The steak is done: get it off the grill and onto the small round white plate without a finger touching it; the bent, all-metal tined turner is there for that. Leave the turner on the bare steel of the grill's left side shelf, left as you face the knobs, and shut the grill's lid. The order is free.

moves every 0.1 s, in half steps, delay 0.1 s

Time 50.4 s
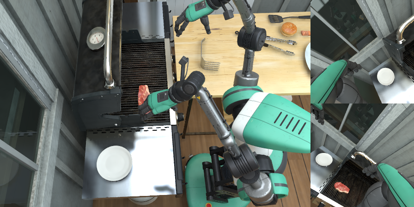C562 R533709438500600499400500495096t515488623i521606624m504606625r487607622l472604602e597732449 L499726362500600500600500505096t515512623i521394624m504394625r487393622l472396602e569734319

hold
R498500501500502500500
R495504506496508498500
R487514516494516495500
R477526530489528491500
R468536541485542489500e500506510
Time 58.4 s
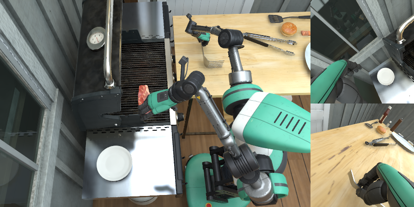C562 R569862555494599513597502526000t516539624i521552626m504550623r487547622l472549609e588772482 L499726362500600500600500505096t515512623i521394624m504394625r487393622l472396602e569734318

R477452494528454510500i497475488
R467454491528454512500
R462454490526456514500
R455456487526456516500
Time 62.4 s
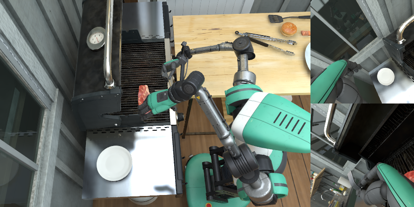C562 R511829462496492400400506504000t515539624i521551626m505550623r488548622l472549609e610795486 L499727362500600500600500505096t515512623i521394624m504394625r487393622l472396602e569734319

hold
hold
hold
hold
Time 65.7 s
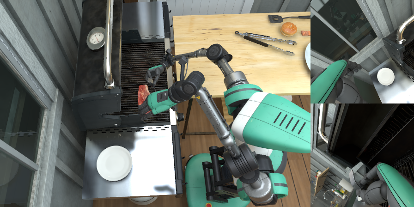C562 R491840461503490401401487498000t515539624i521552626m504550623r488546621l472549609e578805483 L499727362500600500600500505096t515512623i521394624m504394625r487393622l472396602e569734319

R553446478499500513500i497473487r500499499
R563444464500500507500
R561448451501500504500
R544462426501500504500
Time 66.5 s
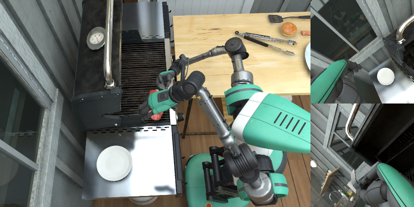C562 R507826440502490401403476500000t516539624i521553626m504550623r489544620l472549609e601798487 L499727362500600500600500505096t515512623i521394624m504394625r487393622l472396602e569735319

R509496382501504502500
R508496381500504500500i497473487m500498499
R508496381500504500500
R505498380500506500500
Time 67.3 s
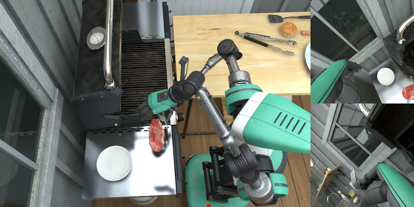C562 R507824393496490401403476506000t516539624i521553626m504550623r489545620l472549609e589801486 L499726362500600500600500505096t515512623i521394624m504394625r487393622l472396602e569734319

R431498409500506500500
R412498425501506502500t499531484i497472486m500499499
R401502440501506502500
R391500454499508503500
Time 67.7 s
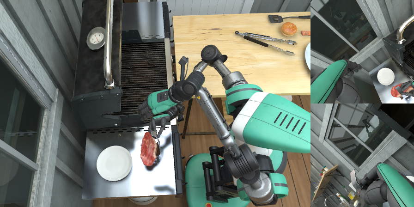C562 R494825374494490401403476509000t516539624i521553626m504550623r489545620l472549609e567804479 L499726362500600500600500505096t515512623i521394624m504394625r487393622l472396602e569734318

R386498461e422512442
R386498464500506500500e425506437
R387498466500506500500e429504432
R390502466500508500500e436508428
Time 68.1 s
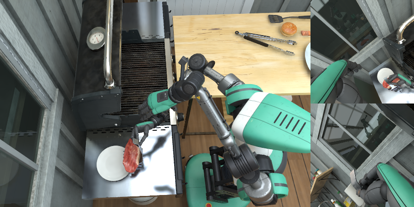C562 R473826365491490401404476511000t516539624i521553626m504550623r488545620l472549609e551807467 L499727362500600500600500505096t515512623i521394624m504394625r487393622l472396602e569734318

R394504473e443508427
R409510484499506498500e456508436
R424514499498504494500e467506448
R440514507498504487500e477500463
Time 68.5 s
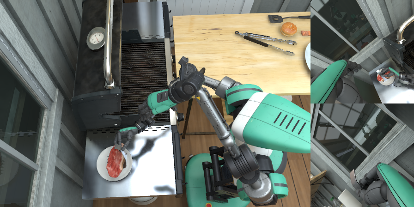C562 R452827359488490401404476514000t516539624i521553626m504550623r488545620l472549609e539808453 L499727362500600500600500505096t515512623i521394624m504394625r487393622l472396602e569734318

R451508509496502481500t499530485m500499500r500497498
R458506509496502473500
R460502508497502471500
R463502506497502468500
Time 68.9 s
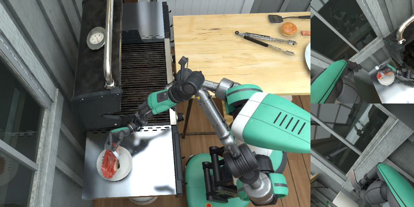C562 R442830360486489402402490515000t515539624i521553626m504551624r488546620l472549609e535808447 L499727362500600500600500505096t515512623i521394624m504394625r487393622l472396602e569734319

R466502507496502466500
R473500504494500463500
R482496502495500460500i497474487r502495497
R487494502495500460500
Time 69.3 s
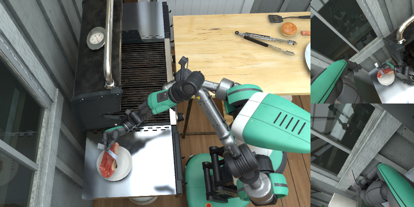C562 R435831361484490402402514515000t514539624i521551626m504551624r487548621l472549609e533803444 L499727362500600500600500505096t515512623i521394624m504394625r487393622l472396602e569734319

R493494500496500462500
R513494498495500465500l501498499
R535492495496500469500
R550488495499500477500e519476538
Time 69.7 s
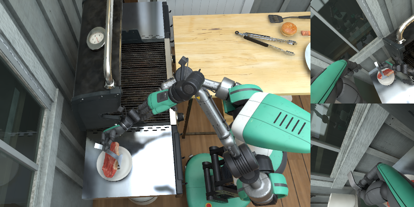C562 R433831361481491402409539514000t514539624i521551626m504551624r488549621l472549609e533795444 L499727362500600500600500505096t515512623i521394624m504394625r487393622l472396602e569734319

R554482494499500484500e522492543
R558474492499500496500t501531485i497476488m500497499r501493496l500499500e526498545 Le499500498
R558472489499498503500e520480532
R555466489500498507500e518454519 Le500500500
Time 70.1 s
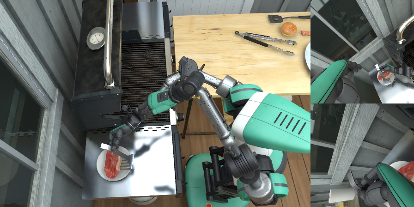C562 R443828360479492403415550514000t514539624i521551626m504551624r488549621l472548609e537793452 L499726362500600500600500505096t515512623i521394624m504394625r487393622l472396602e569734318

R549468491500498507500e513448508
R536476492e511460505
R518490495501500502500e506480501
Re501498502 Le499502503
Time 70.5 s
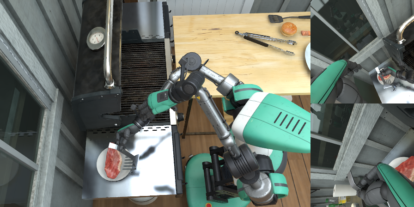C562 R452822359480492402412546514000t514538624i522550626m504551624r488549621l472548609e540783455 L499726362500600500600500505096t515512623i521394624m504394625r487393622l472396602e569734318

hold
hold
R516502516502492506500t502532484
R529500531503486515500e530544547
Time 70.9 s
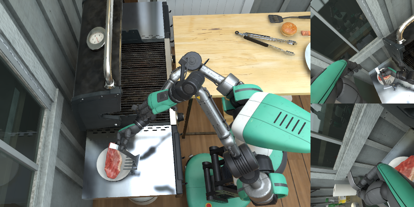C562 R453822358480492402412546514000t514538624i522550626m504551624r488549621l472548609e540783455 L499726362500600500600500505096t515512623i521394624m504394625r487393622l472396602e569734318

R538504549505484521500e538534552
R546502549504482524500e535506541
R553510553505480525500e536490536
R565512560508474529500
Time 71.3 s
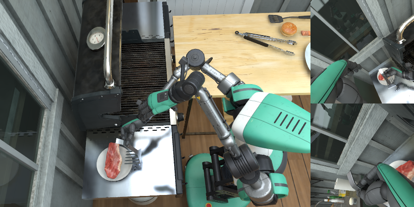C562 R460823366491493401406534506000t514538624i522550626m504551624r488549621l472548609e547789464 L499726362500600500600500505096t515512623i521394624m504394625r487393622l472396602e569734318

R576516569508470533500
R582520574509468535500
R582524577509470535500
R579526569511470534500
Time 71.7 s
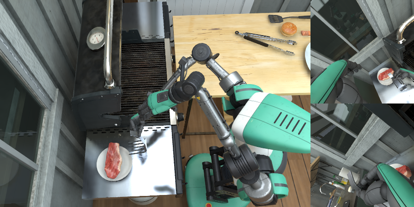C562 R475826379510499401401514490000t514538624i522550626m504551624r488549621l472548609e556787472 L499727362500600501600500505096t515512623i521394624m504394625r487393622l472396602e569734318

R573528547519472531500t503532484m501498498r501492496l499500500
R557526498532478526500
R542526452544484521500
R530530424548488518500m500498499l501500500
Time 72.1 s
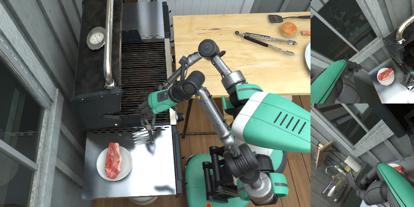C562 R490833388526516405404496473000t514538624i522550626m504551624r488548620l472548609e564787477 L499726363500600500600500505096t515512623i521394624m504394625r487393622l472396602e569734318

R526534417550492517500
R524534415550496517500
R526532417550500517500r502492495
R525534420552502515500
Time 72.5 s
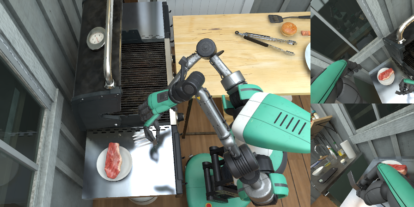C562 R496842371527553420406496465000t514538624i522550626m504551624r487548621l473548609e556777470 L499727362500600500600500505096t515512623i521394624m504394625r487393622l472396602e569734318

R523538421552504515500
R520546423552504515500
R518554427552504515500
R514560432552506515500
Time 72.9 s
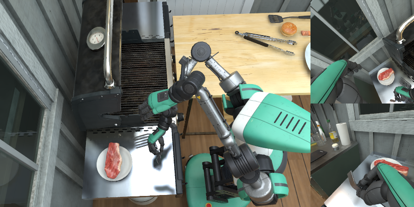C562 R500852357519580444406499466000t515538624i522550626m504551624r488548620l473548609e545766452 L500726362500600500600500505096t515512623i521394624m504394625r487393622l472396602e569734318

R510566437552506515500e445474363
R508572444551506514500e451498364
R506576452550506512500e458520371
R503576462548506513500e464540387
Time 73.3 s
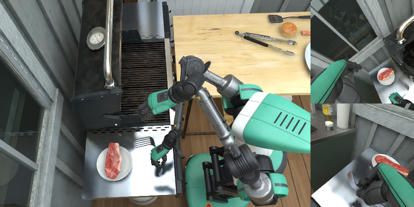C562 R501864347510595471405501469000t515538624i522550626m504551624r488548620l473548609e536763432 L499726362500600500600500505096t515512623i521394624m504394625r487393622l472396602e569734318

R502570472544504511500e469554409
R501556480534504508500e477554438
R499540488523502506500e485548460
R499520496512502504500
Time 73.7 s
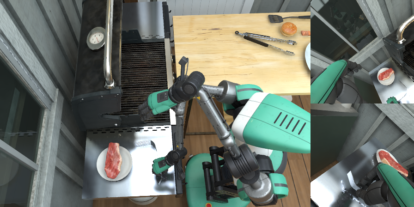C562 R501879342503600500404503472000t515538624i522550626m504551624r488548620l473548609e530773413 L499726362500600500600500505096t515512623i521394624m504394625r487393622l472396602e569734318

R500506500
hold
hold
Rt503528487i497479490m500499499r501493496e497508507
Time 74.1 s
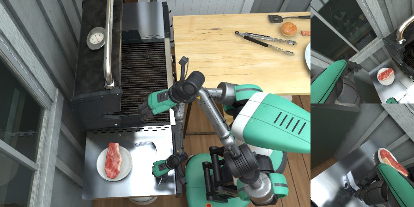C562 R501881341501600505404502473000t515538624i522550626m504551624r488548620l473548609e529776410 L499726362500600500600500505096t515512623i521394624m504394625r487393622l472396602e569734319

R500498500t501514495i498490496m500499499r501497498
R500496500t500499500i500501500m500501500r500501500e496514515
R501492502l500501500e496512519
R501470502t500499500i501501500m500502500r500501500l500502500e497514534
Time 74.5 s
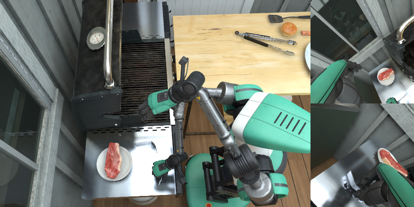C562 R501881341501600505404503473001t515536625i521552626m504552624r488550621l473548609e528778413 L499727362500600500600500505096t515512623i521394624m504394625r487393622l472396602e569734319

R499446503t500499500i500502500m500503500r500502500l500503500e499510544
R497422507499500503500t500497499i500503500m500504500r500504500l499505500e505494553
R496410515498498504500t500492499i500513499m500510501r500508500l499514500
R490404528495496511500t500487500i499512499m500514501r500512500l499516501
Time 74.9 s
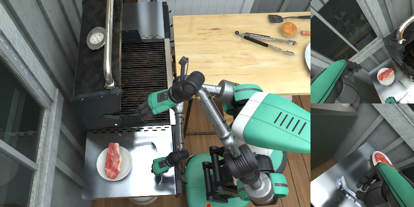C562 R501870342500600505404501473006t515534624i522554626m504555624r488553620l472553609e528779420 L499726362500600500600500505096t515512623i521394624m504394625r487393622l472396602e569734318

R486404543493496515500t500484500i499515499m500517501r500516501l500518501
R481408561492496520500t500483500i500518500m500518501r500518501l500519500e540454587
R476410572490494524500t500489500i500515501m500513501r500513501l501513500e549460597
R477414576488494525500r500512500l501510499e558472603
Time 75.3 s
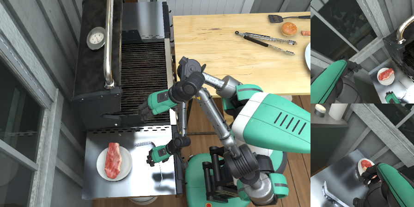C562 R498851352488599500405489470046t515515624i521576625m504577625r488572621l472577610e534770435 L499726362500600501600500505096t515512623i521394624m504394625r487393622l472396602e569734318

R477414576488492525500i500503500e565486606
R477416576491492526500e571500604
R475414577489494527500e578508599
R475416577488494525500
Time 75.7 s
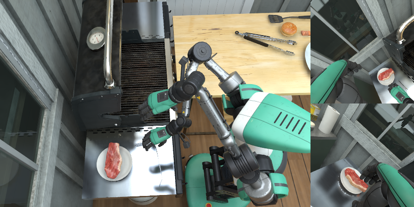C562 R492833367471595491411470467054t515512624i521581625m504581626r488581621l473584609e547766456 L499726362500600500600500505096t515512623i521394624m504394625r487393622l472396602e569734318

R474414576488494525500e581538587
R475416577490494524500e581554580
R474416579491494526500
R475418580490496524500
